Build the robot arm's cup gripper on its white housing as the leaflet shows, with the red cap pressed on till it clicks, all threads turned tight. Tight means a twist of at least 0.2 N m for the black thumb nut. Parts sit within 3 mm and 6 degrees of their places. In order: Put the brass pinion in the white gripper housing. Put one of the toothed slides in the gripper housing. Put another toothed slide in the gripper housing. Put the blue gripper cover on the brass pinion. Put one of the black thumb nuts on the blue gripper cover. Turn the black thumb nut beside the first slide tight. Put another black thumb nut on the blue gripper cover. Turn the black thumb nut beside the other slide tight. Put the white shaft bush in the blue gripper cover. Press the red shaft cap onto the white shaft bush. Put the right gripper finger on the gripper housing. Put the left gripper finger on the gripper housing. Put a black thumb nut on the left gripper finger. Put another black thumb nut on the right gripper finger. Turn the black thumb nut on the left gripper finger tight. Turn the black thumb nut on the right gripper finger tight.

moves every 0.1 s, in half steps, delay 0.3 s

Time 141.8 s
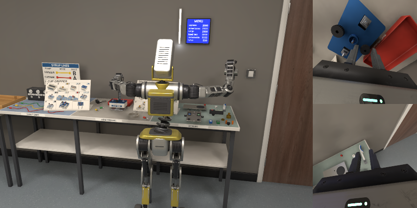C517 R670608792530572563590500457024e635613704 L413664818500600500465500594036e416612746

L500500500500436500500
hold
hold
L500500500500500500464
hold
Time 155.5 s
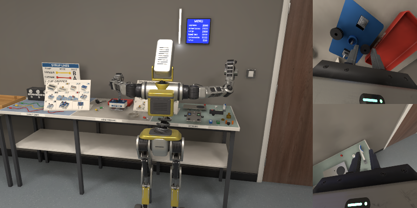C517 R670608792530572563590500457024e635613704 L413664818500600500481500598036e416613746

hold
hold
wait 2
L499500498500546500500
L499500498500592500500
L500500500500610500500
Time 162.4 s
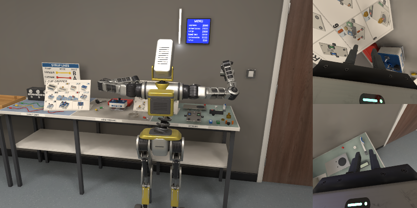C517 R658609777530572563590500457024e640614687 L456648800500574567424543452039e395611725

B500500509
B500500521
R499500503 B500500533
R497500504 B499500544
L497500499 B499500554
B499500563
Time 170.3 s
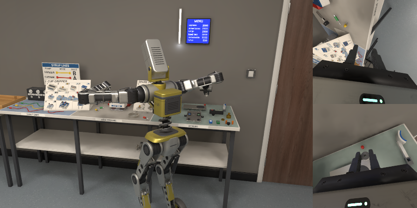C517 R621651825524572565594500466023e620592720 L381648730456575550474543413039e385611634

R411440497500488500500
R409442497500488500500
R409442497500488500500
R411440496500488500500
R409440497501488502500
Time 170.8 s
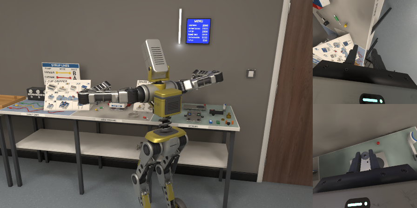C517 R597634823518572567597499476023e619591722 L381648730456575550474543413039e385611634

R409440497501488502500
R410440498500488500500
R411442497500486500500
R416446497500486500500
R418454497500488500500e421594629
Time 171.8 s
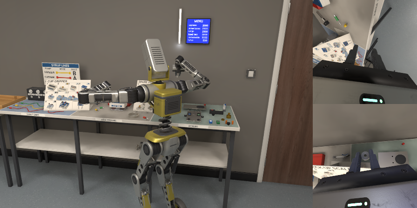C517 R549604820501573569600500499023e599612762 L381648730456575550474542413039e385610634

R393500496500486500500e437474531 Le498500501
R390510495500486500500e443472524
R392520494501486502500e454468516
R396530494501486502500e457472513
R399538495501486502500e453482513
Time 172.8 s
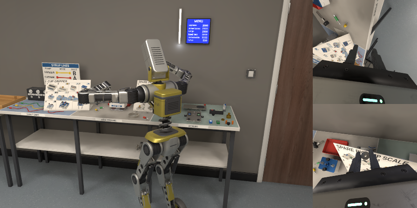C517 R492607816485572568597498523023e564601780 L381648730456575550474542413039e385610634

R402548493500488500500
R403548495500488500500
R403548495500488500500
R403548495501488502500
R402548493501490502500
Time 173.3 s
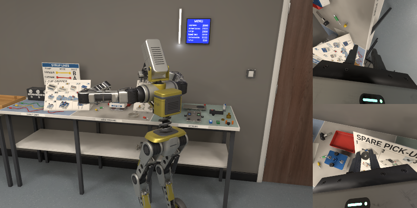C517 R466621814478572566594499533023e546606782 L381648730456575550474542413039e385610634

R403546495501490502500
R403546495500490500500
R403548495500492500500
R405546494501492502500
R410544494501492502500
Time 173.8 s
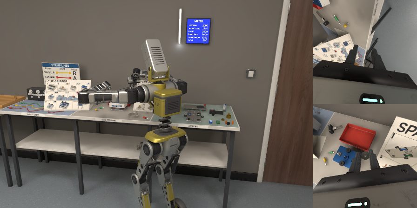C517 R439634812471572563591499542023e525611779 L381648730456575550474542413039e385610634

R424544496500494500500
R443542497500496500500
R464536500501496502500
R485532501
R496526502
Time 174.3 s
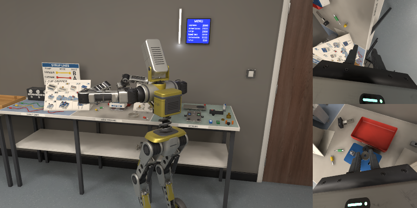C517 R415647810468572561588499548023e504614767 L381648730456575550474542413039e385610634

hold
R500502500
hold
hold
hold
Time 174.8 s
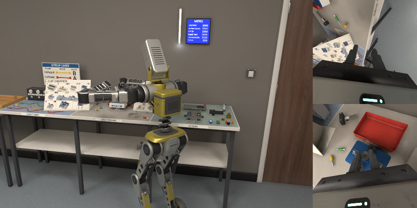C517 R410654810466572561587499550023e500617764 L381648730456575550474543413039e385610634

R500504500
hold
R498506501
R498508501
R500510500
R502510499
R500510500
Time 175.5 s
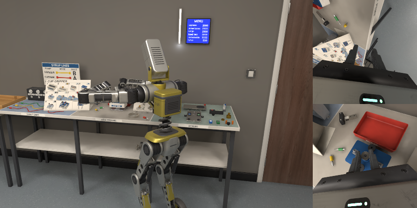C517 R410655810466572561587499550023e500618764 L381648730456575550474543413039e385610634

R500506500
hold
hold
hold
hold
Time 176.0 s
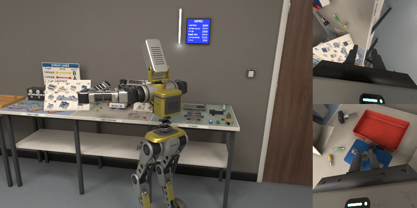C517 R410657810466572561587499550023e500619763 L381648730456575550474543413039e385610634

hold
R503498501
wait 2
R502506499
R502514499
R502518499
R502516499
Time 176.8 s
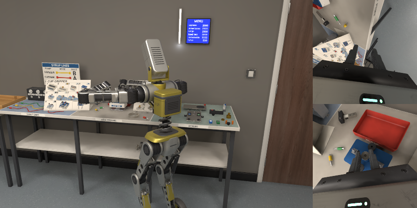C517 R410657809465572561587499550023e500619764 L381648730456575550474543413039e385610634

R502512499
R502514499
R502514499
R502512499
hold
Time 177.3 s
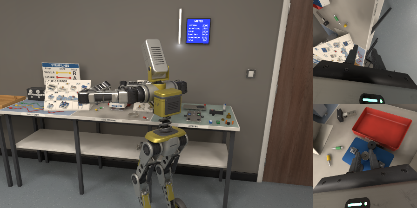C517 R410660809466572561587499550023e500620763 L381648730456575550474543413039e385610634

R502504499
hold
hold
R502500499500500500510
hold
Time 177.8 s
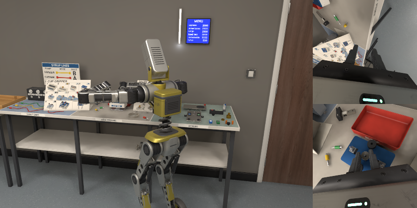C517 R410662809466572561587499550023e500621763 L381648730456575550474543413039e385610634

hold
R500500500
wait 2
R500472500
R506446499
R531430500500504500500
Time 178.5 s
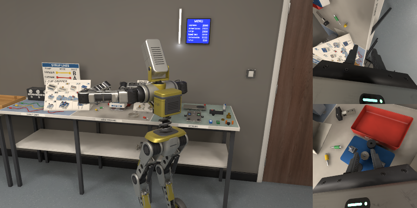C517 R410663809466572561587499550033e500622763 L381648730456575550474543413039e385610634

R558430500499508498500
R580436500497510499500
R592446501497512499500
R598452500499512498500
R600452499500512500505
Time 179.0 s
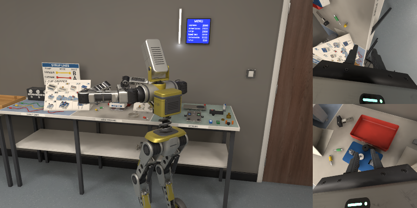C517 R419647809468572562588499547033e506616769 L381648730456575550474543413039e385610634

R600454499498514501500
R600456499497516499500
R600454499499516498500
R600452499499516498500
R600454499497516499500
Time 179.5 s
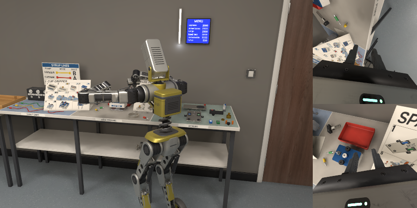C517 R445634810475572564593500536038e527612779 L381648730456575550474543413039e385610634

R600454499497518499500
R600454499499518498500e573464499
R600454499499518498500e579444492
R603454500497520499500e578444486
R603454500497520499500e575452480
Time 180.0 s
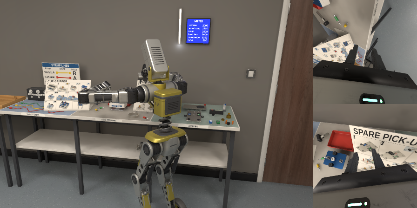C517 R472622810485573567597500522038e545607782 L381648730456575550474543413039e385610634

R602458503497518499500e579456474
R603460504497518499500e572472473
R604464506497520499500e569484472
R605468508497520499500e565490469
R606472514500520500500e565504469
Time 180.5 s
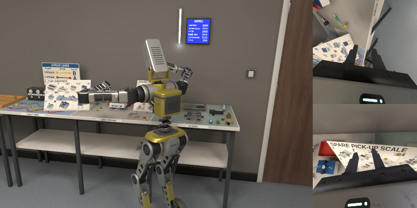C517 R500609810497574568600500505038e567594778 L381648730456575550474543413039e385610634

R606476516500520500500e557512471
R607480518497522499500
R606482520497522499500
R606486525500520500500
R607490527500520500500
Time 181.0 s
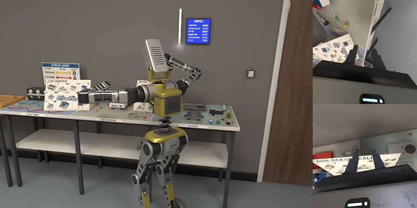C517 R528602814509574566599500487038e585593770 L381648730456575550474543413039e385610634

R606494528500520500500
R605498530500520500500
R605500530500520500500
R606500532498520501500
R606500532498520501500
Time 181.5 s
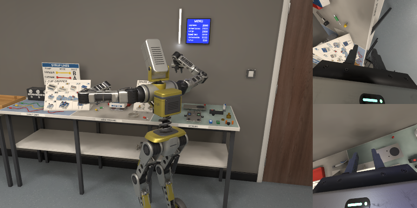C517 R557599822521575562595500469038e597599763 L381648730456575550474543413039e385610634

R605500530499520498500
R603504531499520498500
R603510531500520500500
R602520529500518500500
R598530529500518500500
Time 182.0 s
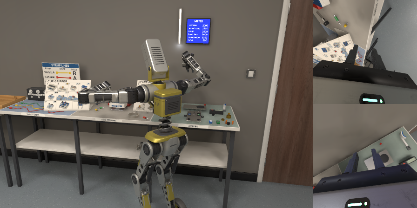C517 R585599831532576556587499452038e603603758 L381648730456575550474543413039e385610634

R589548527502518499500
R580566525502518499500
R565580519500516500500
R547592514500516500500
R529600508500514500500
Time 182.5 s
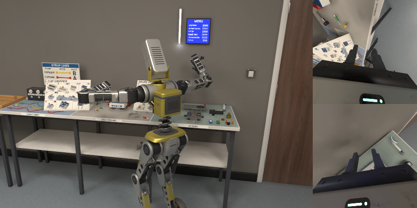C517 R611608839540577550578500437038e606606755 L381648730456575550474543413039e385610634

R516604505500514500500e513516482
R507606501501514502500
R504608498501514502500
R499606498499512503500
R499606498498510501500
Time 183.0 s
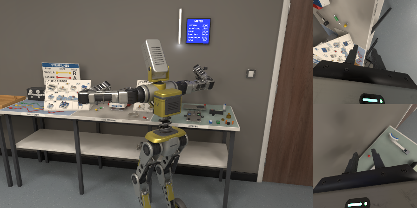C517 R621634842547577543568499427038e610610750 L381648730456575550474543413039e385610634

R500604500500510500500
R499600498500508500500
R499584498501506502500
R502566499
R500536500498502501500
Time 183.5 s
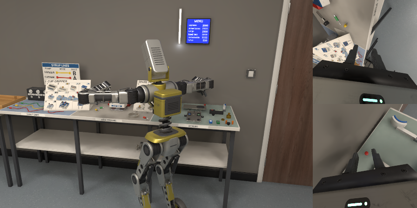C517 R622663841551577537559500420038e610611750 L381648730456575550474543413039e385611634

hold
R497500499500500500500
hold
R500500500
R504502503
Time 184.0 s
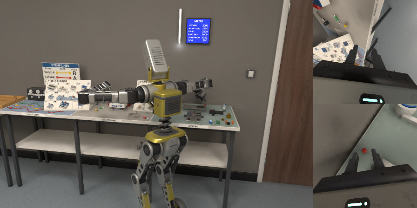C517 R622674841552578536557500418038e607612753 L381648730456575550474543413039e385611634

R510510511
R518518518
R521526521
R517530516
R509528509
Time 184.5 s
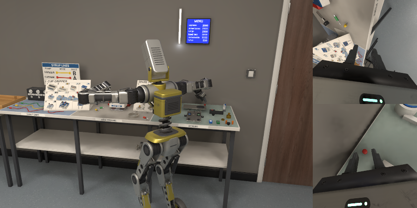C517 R623676842552578536557500418038e607612754 L381648730456575550474543413039e385611634

R504524504
R501518502
R500516500
hold
hold
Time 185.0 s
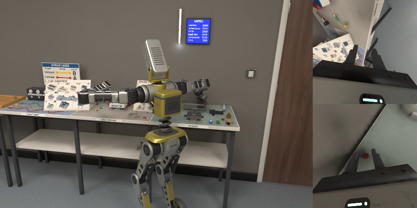C517 R626683846552578536557500418038e603613759 L381648730456575550474543413039e385611634

hold
R500500500500498500462
hold
R500500500500500500500
hold
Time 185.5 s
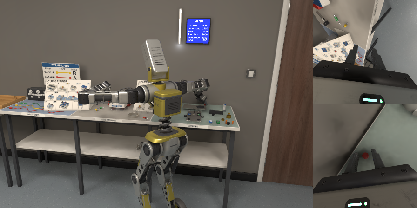C517 R626684846552578536558500418036e602614759 L381648730456575550474543413039e385611634

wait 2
R500472500
R500442500
R500416500500496500500
R500402500500490500500
R500392500500488500500
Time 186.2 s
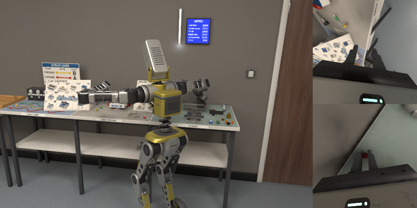C517 R626682846551578536558500419017e603613759 L381648730456575550474542413039e385611634

R499390503500488500500
R497392504500486500500
R499392503500486500500
R498390501500484500500
R496390502500484500500
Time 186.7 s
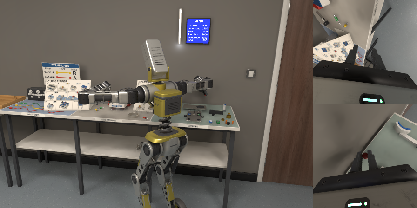C517 R626656846548578540564500424017e608610752 L381648730456575550474543413039e385611634

R487392500501482497500
R479394497501482497500
R464400491500482500500
R448408486500480500500
R430420481500480500500
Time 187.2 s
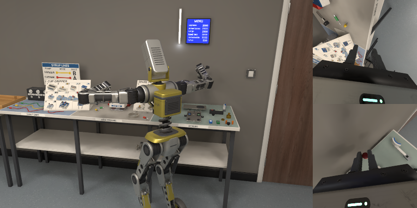C517 R624626846541578547576500434017e608609753 L381648730456575550474543413039e385611634

R417434477500480500500
R406454473500478500500
R400470470500478500500
R394484468498478501500
R390494468498476501500
